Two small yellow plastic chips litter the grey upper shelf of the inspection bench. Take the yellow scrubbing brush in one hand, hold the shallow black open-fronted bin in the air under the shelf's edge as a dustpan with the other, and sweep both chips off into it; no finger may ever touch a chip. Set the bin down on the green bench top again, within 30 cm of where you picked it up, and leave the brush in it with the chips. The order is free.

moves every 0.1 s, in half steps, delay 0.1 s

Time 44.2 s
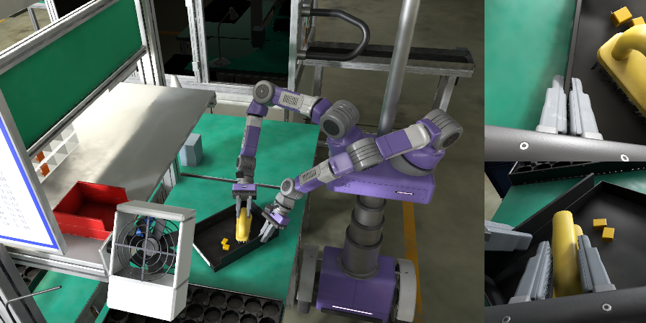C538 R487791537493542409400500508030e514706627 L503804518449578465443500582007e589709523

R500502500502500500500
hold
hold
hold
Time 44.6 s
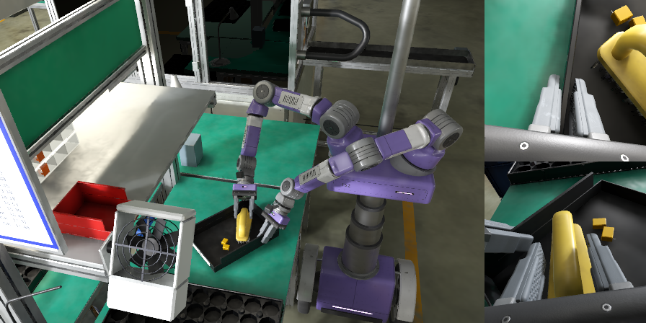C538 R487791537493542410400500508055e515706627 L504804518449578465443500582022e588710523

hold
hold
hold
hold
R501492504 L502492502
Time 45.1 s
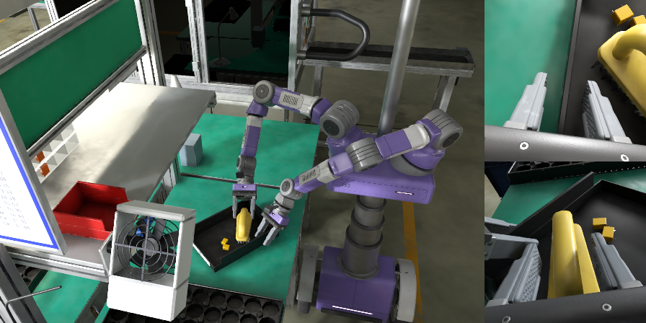C538 R487791537493542410400500508058e514706627 L503804518449579465443500582042e588710523

R500478508 L505478503
R501460516 L507462505
R501442524 L509446506
R502428530 L515434505
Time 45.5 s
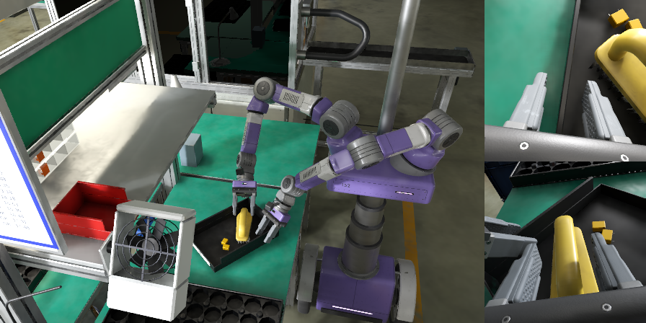C538 R487787538493542410400500508058e516702628 L504800518449579465443500582042e589706522

R504420538 L522430495
R505418542 L526432480
R503416544e535406493 L531434463
R503424542e532418487 L535436454
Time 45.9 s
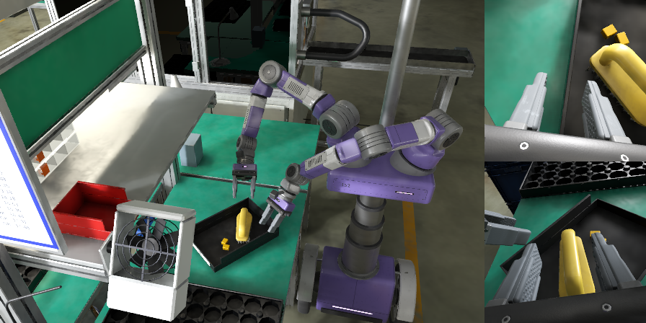C538 R488770546492543410400500508058e522684630 L509785517449578465443500582042e593692517

R503440532e526440486 L536438449
R502464520 L532446457
R500486508 L524460466
L514476479
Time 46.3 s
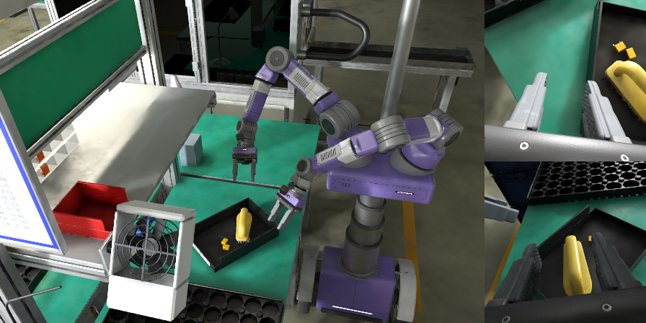C538 R488758553493543410400500508058e528670627 L516772507449578465443500582042e602680510

L506490491
R500500500 L502498498
hold
hold
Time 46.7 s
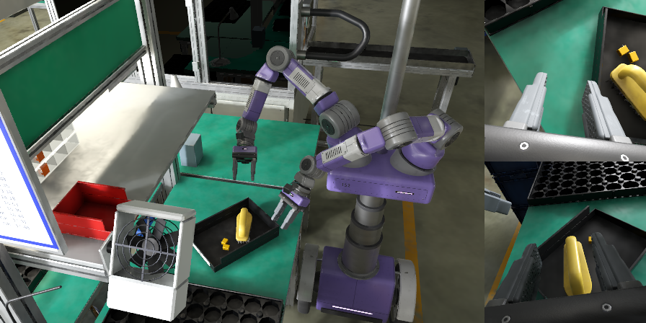C538 R488757554493542410400500508058e528670627 L518769505449579465443500582042e605677508

hold
hold
hold
hold
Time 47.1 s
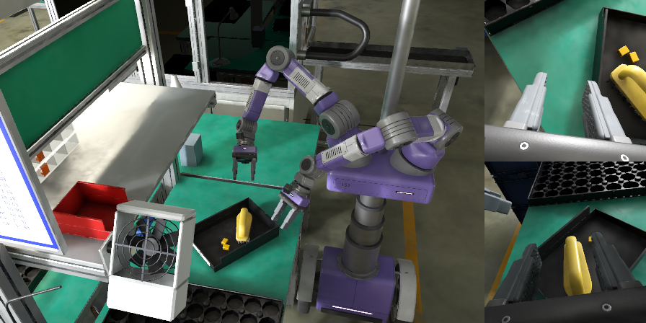C538 R488757554493542410400500508058e528670627 L518769505449579465443500582042e605677508

hold
hold
hold
hold
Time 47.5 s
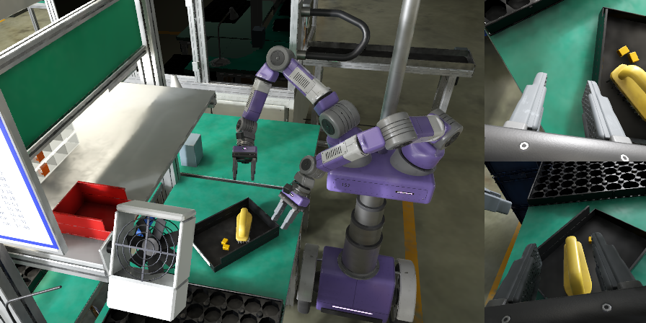C538 R488757554493542410400500508058e528670627 L518769505449579465443500582042e605677508

done
